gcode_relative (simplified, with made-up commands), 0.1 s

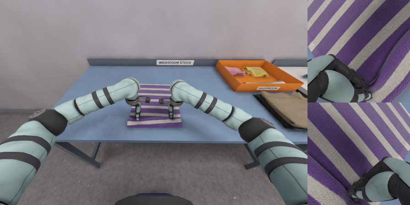R 534 -96 821, -44 1 -90, 90 -2 -44, 0, tips 11 40 104, 18 37 104, 3 38 105. L 516 88 828, -55 1 -84, -84 2 55, 0, tips 14 -30 105, 18 -43 106, 3 -41 105. Base. Head 0 34. Camera 192 0 1295, 69 0 -73, 0 -100 0

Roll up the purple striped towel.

T1 G91 G1 X-1.4 Y-0.1 Z-0.7
T2 G91 G1 X-2.1 Y-0.5 Z-0.2
